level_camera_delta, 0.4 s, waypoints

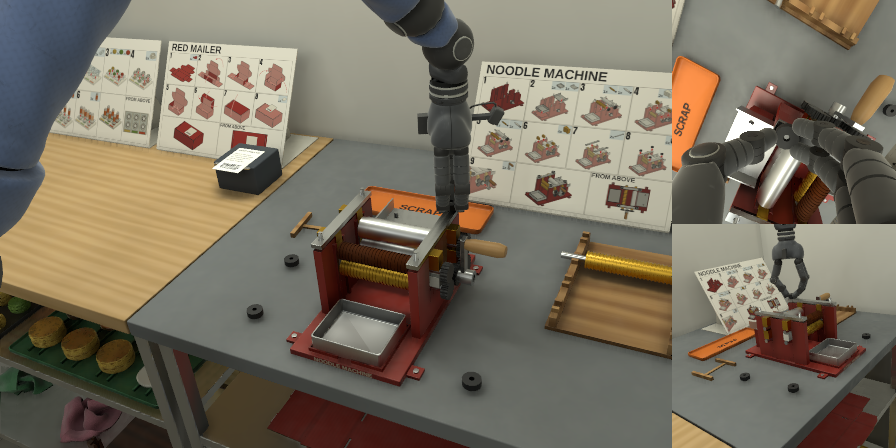R 134 576 993, 0 100 1, -7 1 -100, 15, tips 0 -19 175, 15 19 177, -15 18 177. Base. Camera 760, -6 52 85, 99 11 0

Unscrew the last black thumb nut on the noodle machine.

R498498500500409500485t500525488i500479491m500482492 B500501500
